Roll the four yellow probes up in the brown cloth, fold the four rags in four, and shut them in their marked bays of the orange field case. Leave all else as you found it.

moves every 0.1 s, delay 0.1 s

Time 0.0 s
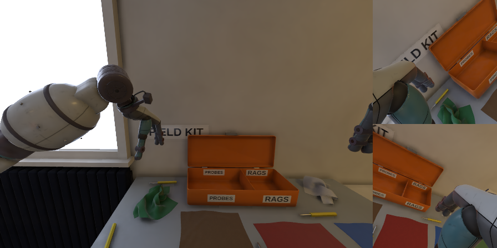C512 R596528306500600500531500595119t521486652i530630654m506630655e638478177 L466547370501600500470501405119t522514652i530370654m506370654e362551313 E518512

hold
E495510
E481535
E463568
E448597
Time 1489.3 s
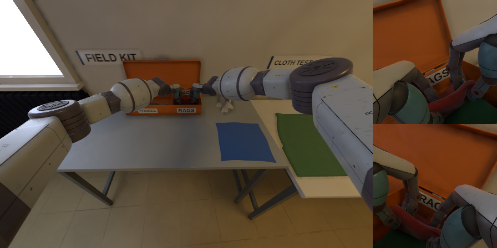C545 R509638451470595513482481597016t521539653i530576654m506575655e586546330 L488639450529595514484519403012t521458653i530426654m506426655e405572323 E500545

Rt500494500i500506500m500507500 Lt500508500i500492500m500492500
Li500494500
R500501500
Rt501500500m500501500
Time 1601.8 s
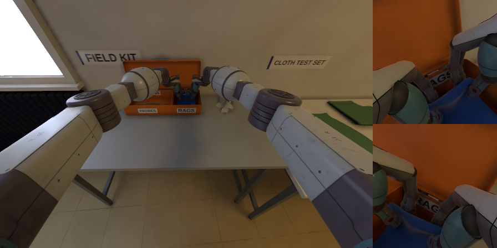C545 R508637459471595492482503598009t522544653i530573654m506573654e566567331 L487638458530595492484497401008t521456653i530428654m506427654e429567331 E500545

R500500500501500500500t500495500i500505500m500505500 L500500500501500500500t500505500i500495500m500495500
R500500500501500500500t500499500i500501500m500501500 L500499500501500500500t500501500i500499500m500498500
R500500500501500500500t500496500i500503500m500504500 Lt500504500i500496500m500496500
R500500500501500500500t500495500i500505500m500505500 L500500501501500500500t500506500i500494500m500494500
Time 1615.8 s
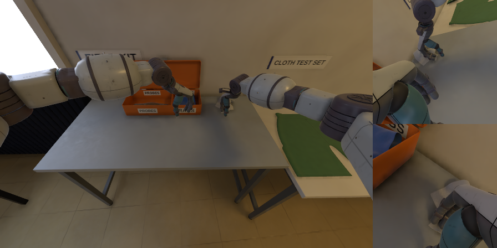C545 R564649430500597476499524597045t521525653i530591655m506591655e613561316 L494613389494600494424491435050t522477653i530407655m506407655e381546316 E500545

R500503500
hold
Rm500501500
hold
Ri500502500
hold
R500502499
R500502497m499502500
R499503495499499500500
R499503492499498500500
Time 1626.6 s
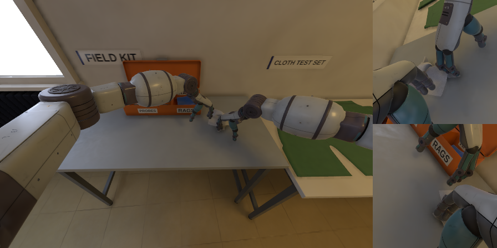C545 R558648380508599487446516583096t521499653i529616655m505616654e646562286 L522638403489599495409487460108t521506653i530378655m506378655e415562329 E500545

L504505501501501500500
Rt501499500 L503505502500502500500
R500500499t501497500i500503500m501503500 L503505502
R500500499501500501500 L502505501
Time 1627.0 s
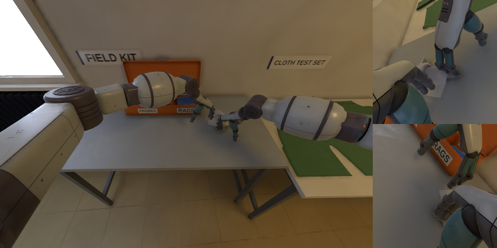C545 R558648380508599487446515583098t521498653i529617655m505617654e646562286 L523640403488599495408487462109t522507653i530377655m506377654e417563329 E500545

R501500499t500499500m500502500 L502506499
L501506499
R501500499t500499500i500501500m500501500 L502506500
R501500499t500498500i500502500m500502500 L501506501
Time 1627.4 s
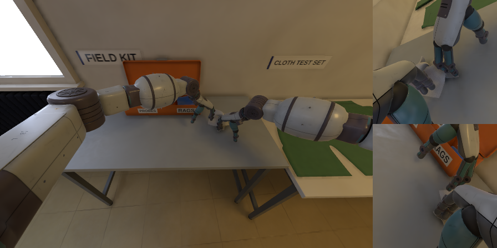C545 R558648379508599488446514583103t522496653i530620655m506620654e647562285 L524642403488599495408487462109t522507653i530377655m506377654e418564329 E500545

R501500499i500501500 L501506501
R501500499 L500506500
L500506500
R501500499t500499500i500501500m500502500 L500506500
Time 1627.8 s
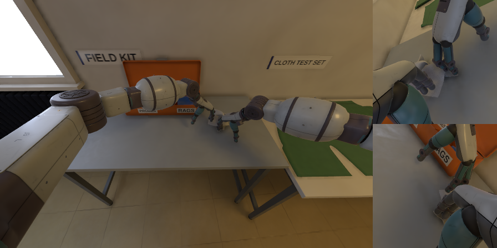C545 R559648379508599488446514583106t521494653i530621655m506621654e647562284 L524645403488599495408487462109t522507653i530377655m506377654e419566329 E500545

R501500499501500501500 L501506500e502500500
R501500499t500499500 L501506500
Rt500499500i500501500 L500506500
R500500499 L500506500
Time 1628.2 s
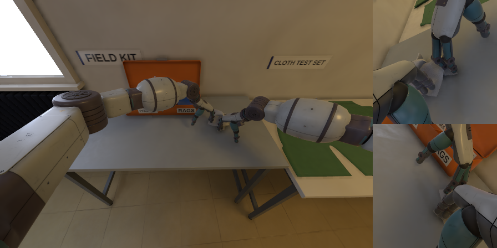C545 R559648379507599489446513583109t521493653i530622655m506623654e648562283 L524647404488599495408487462109t522507653i530377655m506377654e420567329 E500545

L500504500
hold
hold
L500501500
R500501500 L500502500
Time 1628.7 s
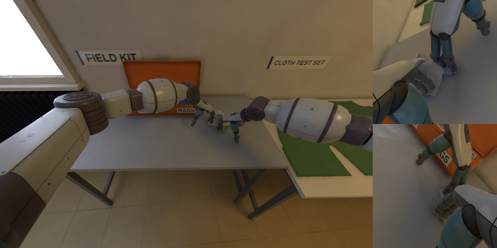C545 R559648378507599489446513583110t521493653i530623654m506623654e648562283 L524648403488599495408487462109t522507653i530377655m506377654e420568329 E500545

R500503500 L500503500
R500503500 L500502500
R500503500 L500502500
R500503500 L500503500
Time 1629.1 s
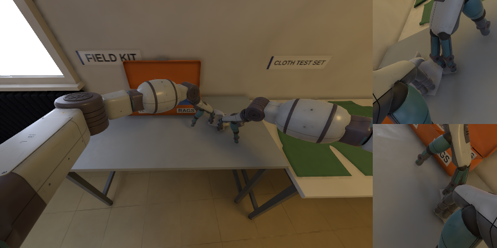C545 R559649378507599489446513583110t521493653i530623654m506623654e648563283 L524649404488599495408488462109t522507653i530377655m506377654e420568329 E500545

hold
Rm500501501
hold
R500503500 L500503500m499500500
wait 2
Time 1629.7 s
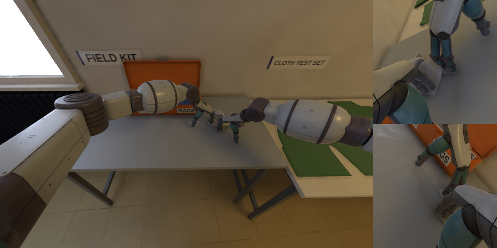C545 R559649379506599490446512583110t521493653i530623654m505623655e648563283 L525650404489599496408488462109t522507653i530377655m506377654e420569329 E500545

Lm500499501
Rm501502500
Li500499500
L499503500
L497503500
R501503500499499499500 L495503498499499501500m501498500
R501503499499498499500 L492503497i500501500
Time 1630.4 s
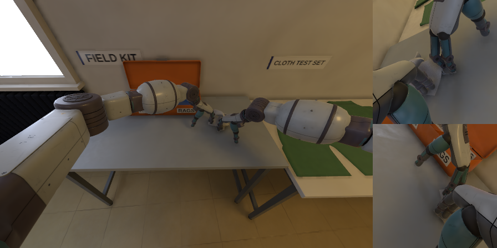C545 R559649379506599490446512583110t521493653i530623654m506623654e648563283 L524649404489599496408489462110t522507653i530376655m505377655e419569329 E500545

R501503499498497500500 L489503495499498501500
R501503499498496500500 L487503494499497501500m500502501
R501502499498495500500 L486503493499497502500m500503501
R501503498498495499500m500501501 L485503493499497502500
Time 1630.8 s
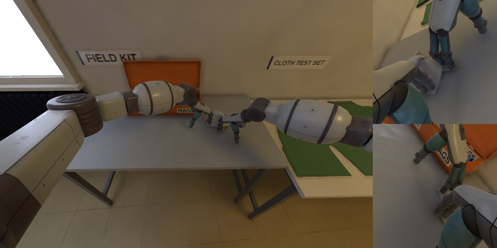C545 R560649378507599491443512581111t521493653i530623654m506624654e648563283 L521650402490599496409489459110t522507653i530377655m506374654e415569328 E500545

R502503498499495499500 L485503492498497501500m500504501
R502503498499495500500 L484503492498497501500m500504500
R501503499498495500500m501499500 L485503492498497501500m500504500
R501503499498496500500 L485503493499497502500m500504500
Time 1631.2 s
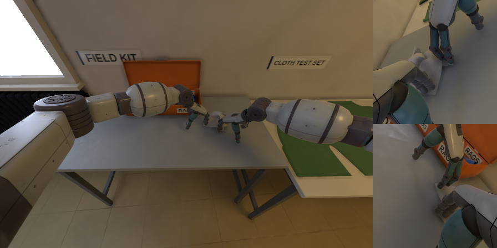C545 R560649378508599491438512577111t521492653i530623654m505625655e649562282 L515649399490599495411489456110t522507653i530377655m506376654e408568326 E500545

R501503499498496499500 L486503493499497502500
R501503498498495499500m501499501 L486503492499497501500
R501503498498495499500m501498501 L486503491498497501500
R501503498499495500500 L486503491498497501500m499502501
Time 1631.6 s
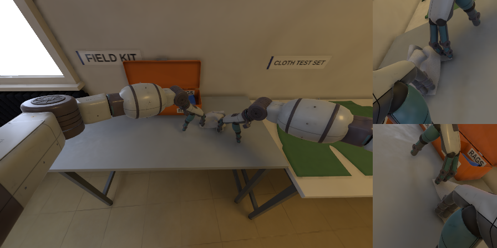C545 R560649377508599491433512573111t521492653i530623654m506625654e649562283 L510650396490599495413488452109t522507653i530377655m506378654e402567323 E500545

R501503498499495500500 L485503492499497501500
R501503498498495500500m500498500 L486503491499497501500
R501503498498496499500 L485503491m500501501
R501503499498496499500 L486503491498498502500
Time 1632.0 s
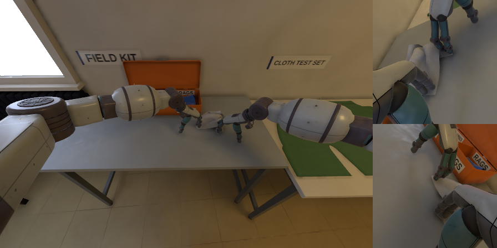C545 R561649377508599492428512568110t521492653i530623654m506623655e649562282 L504649392490599495415489449109t522507653i530377655m505378654e395567321 E500545

R501503499499495499500 L486503491498497502500
R501503499499495499500 L487504490499497501500
R500503498498495500500 L486503490499497501500
R500503498498495500500m501500501 L485503490m501502500
